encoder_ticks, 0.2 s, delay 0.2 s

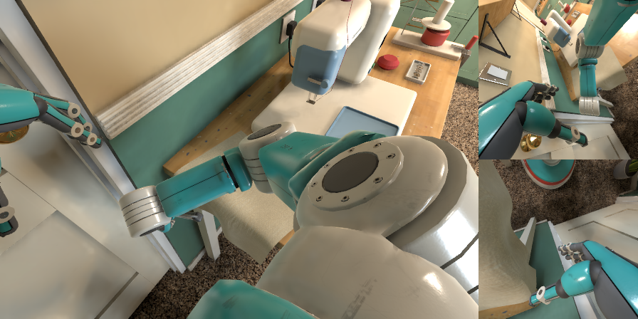R joints 43 38 -73 96 25 -82 -43, 328 -182 782, 35 -77 -53, 2 58 -82, 63, tips 10 -8 81, 13 70 82, 3 70 83, -9 70 81, -19 68 68. L joints 93 12 -53 115 87 -91 26, 247 -67 1109, 0 0 -100, -26 97 0, 63, tips 10 8 81, 14 -69 82, 3 -70 83, -8 -70 80, -19 -69 68. Torso joints 372. Head -55 52. Camera 82 -63 1255, 35 -50 -79, -82 -57 0
2539,2482,1212,3144,2337,1113,1557,63,10,-8,81,13,70,82,3,70,83,-9,70,81,-19,68,68,3104,2188,1443,3355,3039,1015,2345,63,10,8,81,14,-69,82,3,-70,83,-8,-70,80,-19,-69,68,372,1422,2640

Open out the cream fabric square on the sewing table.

2512,2508,1256,3228,2318,1071,1710,63,10,-7,81,13,70,82,3,70,83,-9,70,81,-19,68,68,3104,2188,1442,3355,3038,1015,2345,63,10,8,81,14,-69,82,3,-70,83,-8,-70,80,-19,-69,68,372,1421,2638
